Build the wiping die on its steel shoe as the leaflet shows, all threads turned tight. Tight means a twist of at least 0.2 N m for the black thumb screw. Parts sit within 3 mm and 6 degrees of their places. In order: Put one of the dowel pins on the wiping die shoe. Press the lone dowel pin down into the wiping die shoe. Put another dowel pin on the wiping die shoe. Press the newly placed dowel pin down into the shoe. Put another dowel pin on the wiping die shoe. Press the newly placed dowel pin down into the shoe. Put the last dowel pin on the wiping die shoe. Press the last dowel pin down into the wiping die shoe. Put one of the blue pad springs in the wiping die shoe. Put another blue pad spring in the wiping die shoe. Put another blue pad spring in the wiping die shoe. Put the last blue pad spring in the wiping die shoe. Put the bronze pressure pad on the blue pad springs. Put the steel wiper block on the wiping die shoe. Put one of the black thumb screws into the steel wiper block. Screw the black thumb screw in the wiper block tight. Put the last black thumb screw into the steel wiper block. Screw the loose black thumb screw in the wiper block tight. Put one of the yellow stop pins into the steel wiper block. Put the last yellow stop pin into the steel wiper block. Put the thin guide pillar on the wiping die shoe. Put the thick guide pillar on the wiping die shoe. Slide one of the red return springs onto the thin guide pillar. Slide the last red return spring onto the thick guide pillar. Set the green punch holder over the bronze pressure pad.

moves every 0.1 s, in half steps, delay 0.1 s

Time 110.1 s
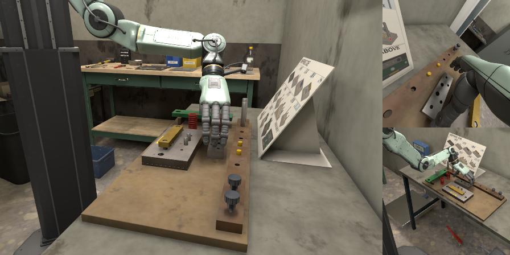C520 R524567419500600500493500400115t518467636i527645635m505646636r484646632e436490456

R507516501500510500500
hold
hold
hold
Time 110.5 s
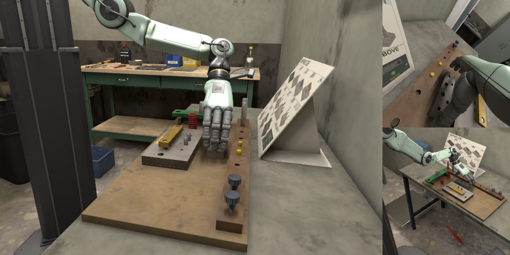C520 R525569420500600500486500401115t518467636i527645635m505646636r484646632e444483456

R500500500
R501506502
R497516503
R495524504t501504502i500497503m500497503r500497503
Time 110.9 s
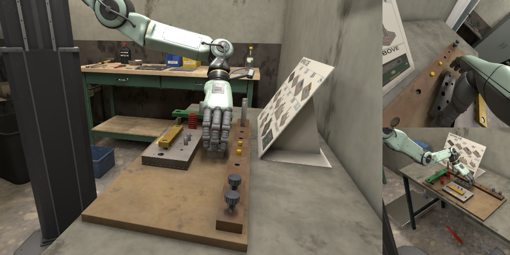C520 R525570420500600500486500401115t518467636i527645635m505646636r484646632e444483456

R499526503t501505503i500496504m500495504r500495504
R500520500t501505503i500495504m500495504r500495504
Ri500494504m500494504r500495504
Ri500494504m500495503r500495504
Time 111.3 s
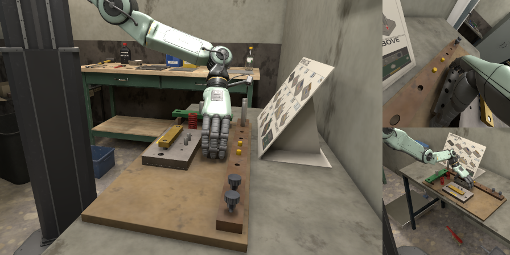C520 R525575420500600500486500401115t519472639i527641639m505641640r484641636e447481456

Ri500499500m500495503r500495504
R500500500t500496497m500495503r500494504
Rt500511504i500491504m500496501r500495503
Rt501529509i500481507m500491501
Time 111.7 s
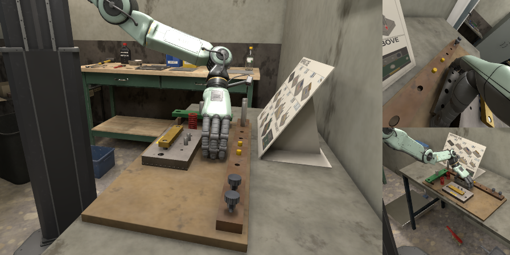C520 R525575420500600500486500401115t519472638i527639640m505637644r484636641e447480456

Rt503543510i500473508m500487501r500491503
Rm500487502r500490503
Rt503542507i499472507m500484503
R501500502t501542507r502493502
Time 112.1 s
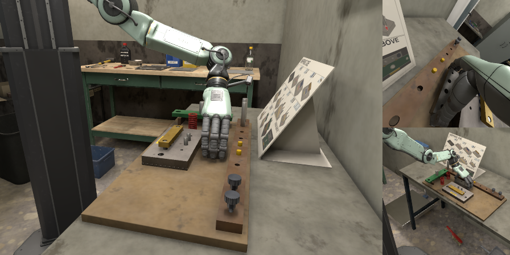C520 R525575420500600500486500401115t521478642i528635642m505635643r482631643e447481456

R500498500
R500484500t499542507m500484503
R497464499
R492444497500502500500
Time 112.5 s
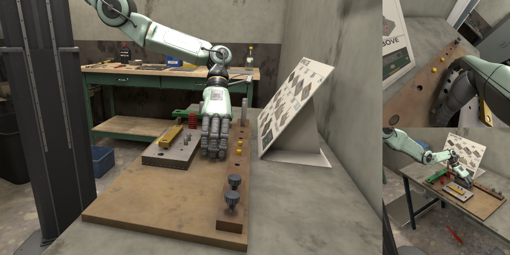C520 R524574420500600500486500401115t521478642i528635642m506635644r482629643e446482456

R472440493
R457440489500504500500
R445450486500506500500t498542507r504498501
R433468483500508500500
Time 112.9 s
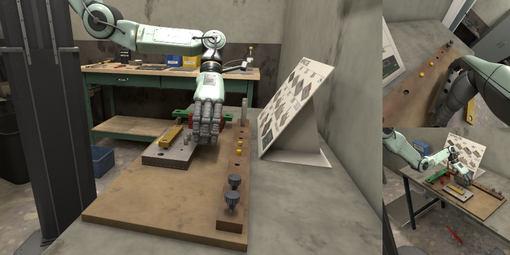C520 R518562419500600500484500401115t521478642i528635642m506635644r482628643e435491456

R423488481500508500500
R433492483498506501500t497541506m498483502r504496501
R455492488498506501500
R480494494
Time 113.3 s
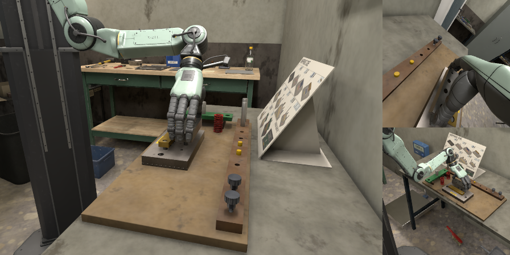C520 R503561415501600500479500402115t520478642i528636642m506635644r483629644e420499456

hold
Ri498471508m499482503r504497501
hold
R497492503501500502500
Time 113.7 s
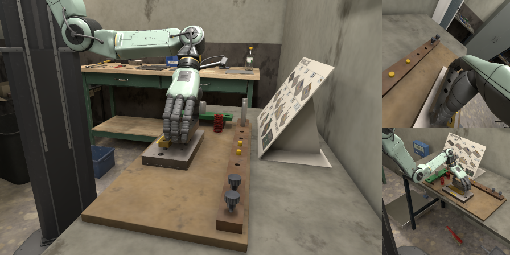C520 R502561414501600499478500403115t520480643i528637642m506637644r483629644e418500456

R494496507502498504500t497538505i497467508m498479503r505497500
R495500509502498504500
R498502505
R501506502t496537505r505496501
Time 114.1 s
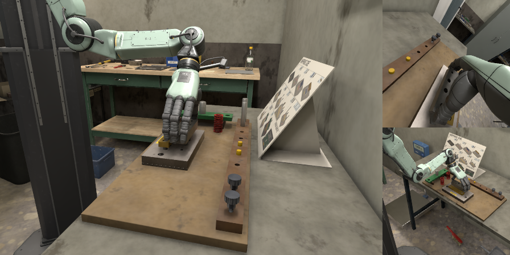C520 R501562416499600501478500402115t520480644i528638642m506637644r483629643e418500456

R500512500499500503500
R497520499
R496530500
R496536500
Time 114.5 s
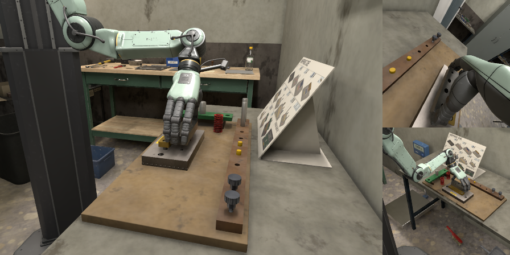C520 R501563415499600500478500402115t518479643i528637642m506637644r483630643e420499456

R496536500t503542506i499471508m500484503r501494502
R494536501
R494536501501498502500
Rr502498500
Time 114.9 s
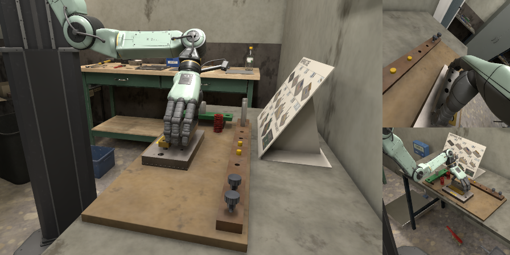C520 R502563415499600500478500402115t518480643i529638642m506637644r482627644e420499456

Rr502504499
R491528500
R492512502
R492498502r502498500
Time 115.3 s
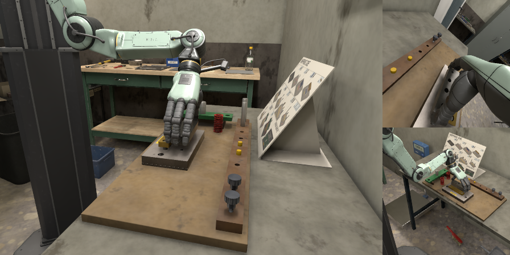C520 R502563415499600501479500402115t519480643i529638642m506637644r482629644e420499456

R494484501
R496476500
R498476501t500542505i498470508m499483502r502496501
hold
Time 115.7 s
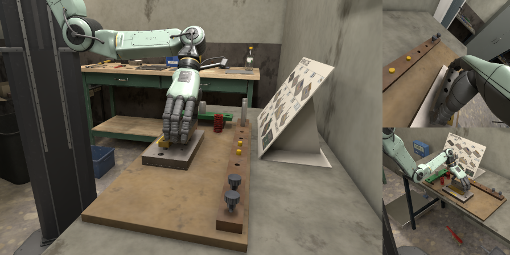C520 R501561415498600501479500402115t521480643i529638642m506637644r482627644e418500456

hold
Rt499542505r502505499
hold
R498494501499500498500
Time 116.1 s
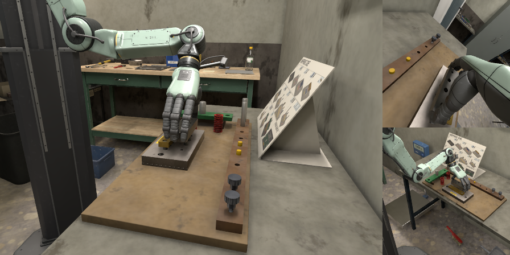C520 R501561416498600501479500402115t521481644i529639641m506638644r482628644e418500456

R498496501498500496500t498540505i499468509r502499500
R498498501498502496500
R498500501
R498502501499500498500t497540505r502497501
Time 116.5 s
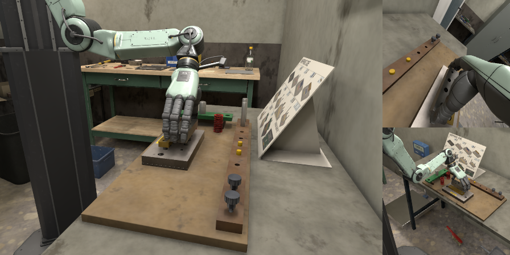C520 R501561416500600500478500402115t521481644i529639641m506638644r482628644e418500456

R498506501
R498512501
R496520502t499541505r502500500
R496528502
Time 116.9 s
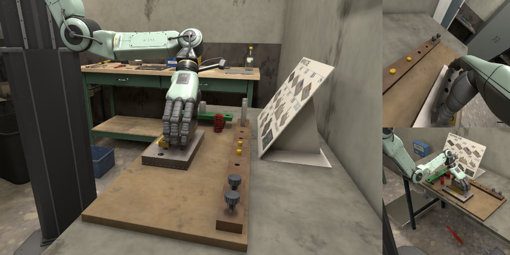C520 R501563415502600500478500402115t518481643i529639641m506638644r482628644e417500456

R496534502
R496534502t504541505i498469509r502499500
R495534503
hold
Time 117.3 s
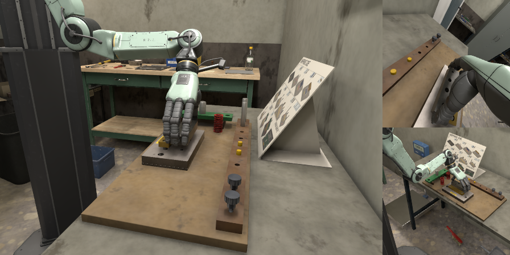C520 R502563416503600500478500402115t518481643i529639641m506639643r482628644e418500456

Rr502496501
R494528501
R494514501
R496498500
R496484502
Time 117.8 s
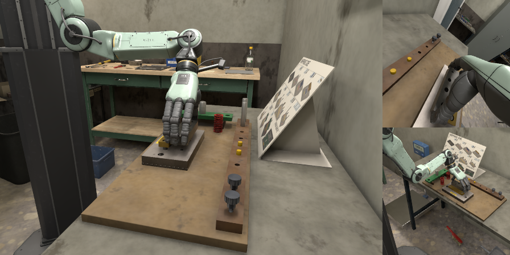C520 R501563416502600500479500402115t520481644i529640641m506638643r482627644e417501456

R496476502r502504499
R498476501
Rt498540504i498468509
Rr502500500
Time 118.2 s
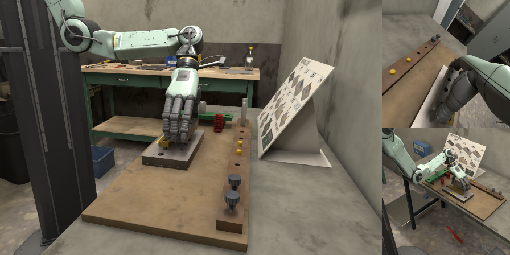C520 R501561416501600500478500402115t522482644i529640641m506639643r482628644e417501456

hold
R500494500
R498498505500498500500
R496502506501498497500
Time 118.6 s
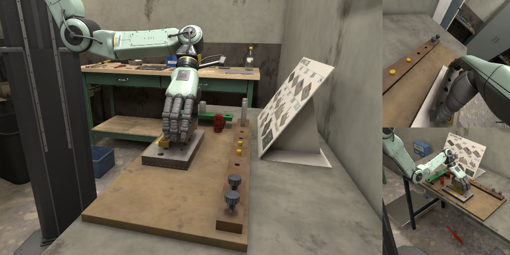C520 R501561416501600500478500402115t521482644i529640641m506639643r482628644e417501456

R497504503t497540504
R500506500
R502512499
R500516500
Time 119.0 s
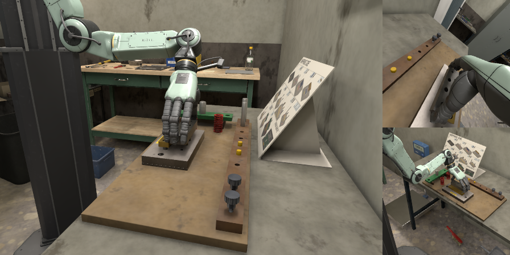C520 R501564416503600500479501402115t520482644i529640641m506639643r482628644e416501456

R498520501i499467509m500481503r502497501
R497522499t499539504r502493502
R497520499
hold
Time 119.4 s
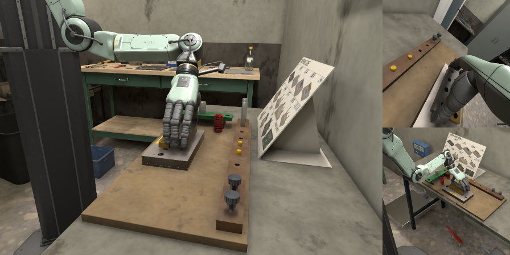C520 R501565416501600497479497402115t519482644i530640641m507639643r483630643e418500457

Rr501494502
R497514499509500496500
R497512499
R497504499
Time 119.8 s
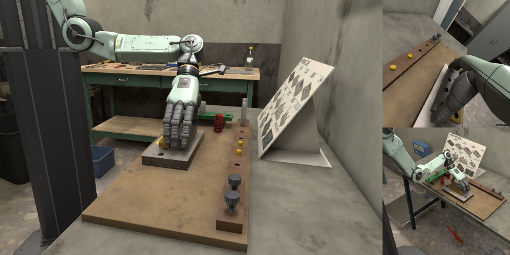C520 R501566416500600496479496402115t519482644i530640641m507639643r483630642e418500457

R497496497510502493500
R497488497
R497492499t502525505i498481507m499489502r501497501
Rt500504501i500497501m500498500r500500499
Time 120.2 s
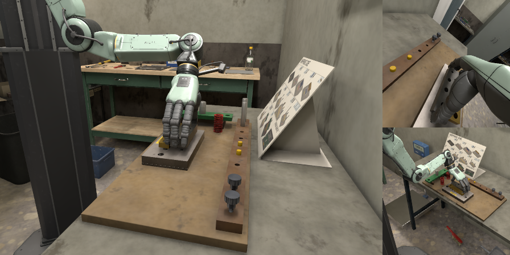C520 R501565416501600498479498402115t520482644i530640641m507639643r483629643e417501457

R498498496t499500500i500501500m500501500r500501499
Rt499500499i500500499m500501499r500502499
R498500496t500499499i500502498m500501499r500503499
R497502495t500499499i500501499
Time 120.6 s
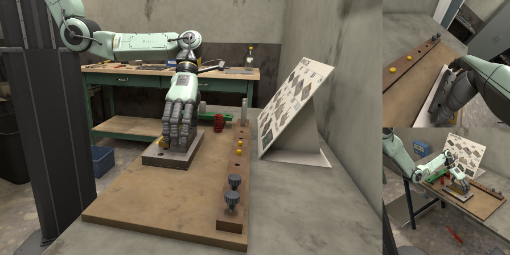C520 R501564416502600499478500402115t519481644i530640641m507640643r483629642e417501456

Rm500500501
Ri500499502m500499501r500501500
Ri500499501
hold
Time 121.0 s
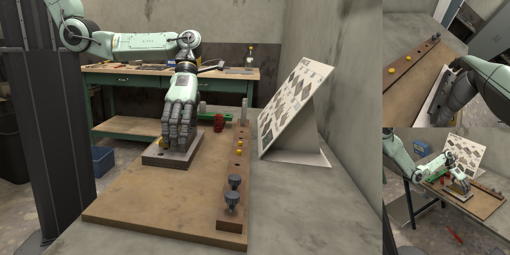C520 R501564415503600500478501402115t519479642i530641641m507640643r483632641e416501456

hold
Rt500498499i500502498m500503498r500502498
Rt502492495i499504496m500505495r501506495
Rt500488494i499505495m499506494r501514490
Rt499491495i498503497m499503496r501511493
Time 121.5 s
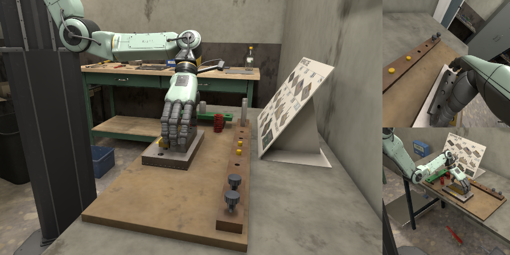C520 R501564415503600500478501402115t521475640i529643638m507643640r483636638e416501456

Rt499495497
Rr500501500
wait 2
R500498500t501499500
hold
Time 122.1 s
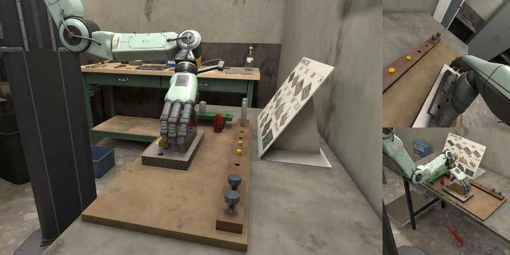C520 R501564415503600500478501402115t519468636i527645636m506645637r484645633e416501456

R500494500
R500484500
R500474500
R500472500
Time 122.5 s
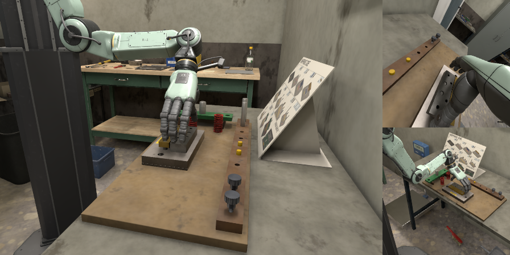C520 R501561415503600500478501402115t520467636i527645636m506645637r484645633e416501456

R498480501
R498490501
hold
hold
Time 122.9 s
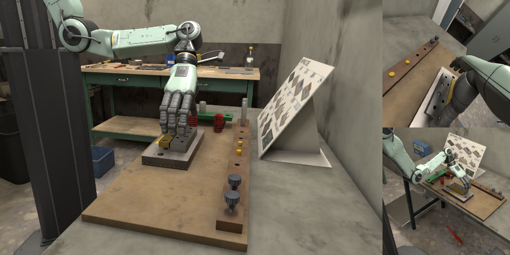C520 R501558415503600500478501402115t520467636i527645636m506645637r484645633e416501456

hold
Rt500501501i500498502m500499500
Rt500506504i501493506m500495503r500483505
Rt501512508i503486510m501489508r500436499
Rt499517509i503488509m502484511r502410467
Rt502514507i502486507m502485509r503426446
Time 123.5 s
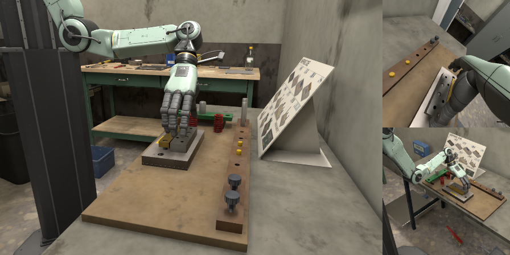C520 R501558415503600500478501402115t520475642i529636644m506638642r483603638e416501456

Ri501491504r503466454
Rt500504502m501496502
Rr500499492
Rr500500494
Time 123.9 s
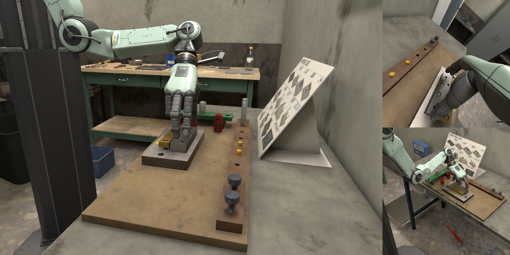C520 R501558415503600500478501402115t520486647i531622650m508626650r486548585e416501456

R501500497t500502500i500501499m500498500
R505498482500494500500t500505501i500497499m500495500
R510498465500488500500t500508501i500495499m500492500
R513498448500484500500t500510501i500492499m500490500
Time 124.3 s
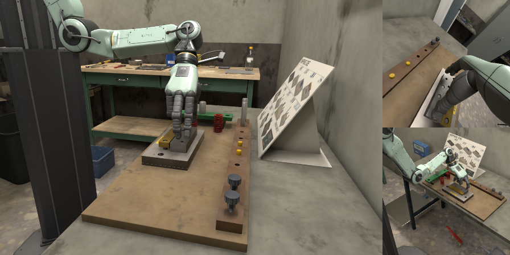C520 R502558411503600500483501402110t520491648i530617650m508621650r486548580e416501455

R516498440500480500500t500510500i500491499m500489500
R519498436500478500500t500507500i500490500m500489500
R518498434498478501500t500505499i500490500m500489500
R518496434497478499500t499503498i500489500m500489500
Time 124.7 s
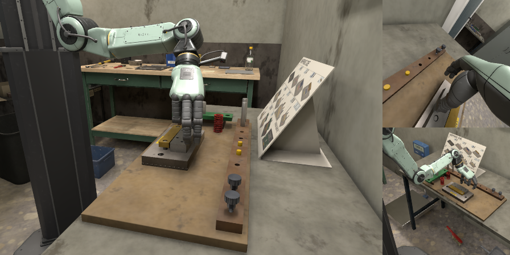C520 R506557397501600501499501400086t520502649i530606650m508607650r486548580e418500450

R519496436499478498500t499506500i500489500m500489500
R517498437500478500500t500509500i500489500m500489500
R516496435498478501500t500511500i500489500m500489500
R518496434497478499500t500511500i500489500m500489500
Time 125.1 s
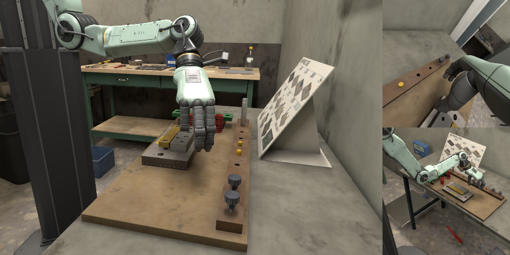C520 R509557385501600501514501401067t519509649i530594650m508595650r486548580e419498445

R518496434499478498500t500511500i500495500m500489500
R519496436500478500500t500511500i500496500m500495500
R519498436500478500500t500511500i500497500m500496500
R519498436499480498500t500501500i500498500
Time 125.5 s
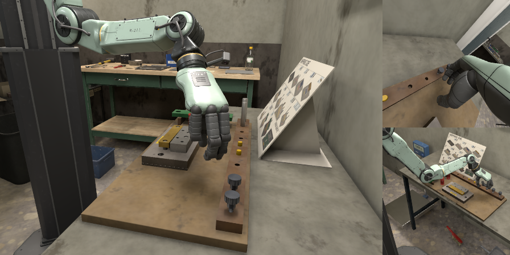C520 R513556371500600501530501405044t519522649i530585650m508584650r486548580e423495438

R516496435497480499500t501513498i499491499m500491498r500500498
R516496435497478499500t500501500i500499500m500499500r501500500
R519496436499478498500t500501500r501500500
R519496436500478500500t500499501m500504501r500500501
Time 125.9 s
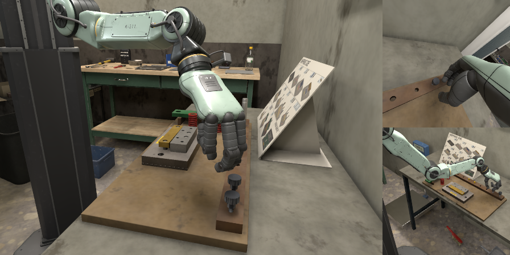C520 R517556356500600500546500411031t520530648i530580649m508579649r487548579e427490429

R517498437500478500500t500501500
R516506444499482498500
R513518457499486498500
R506516475499492498500
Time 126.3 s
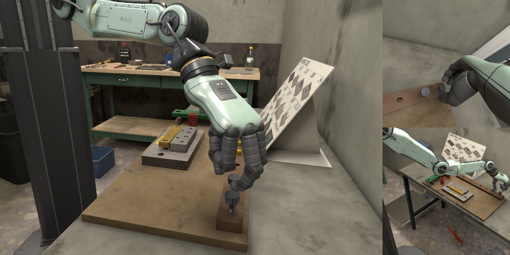C520 R521557343500600500559500419034t520530649i530582650m508582650r487549580e433480417

hold
hold
R501498502498500501500
hold
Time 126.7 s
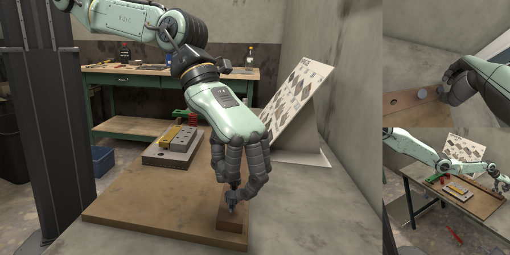C520 R522558341500600500560500420034t520530648i530582650m508582650r487549580e435476414

hold
R499514503
R497526503t500501500i500499500m500499500
R496530502t500505500i500496500m500495500
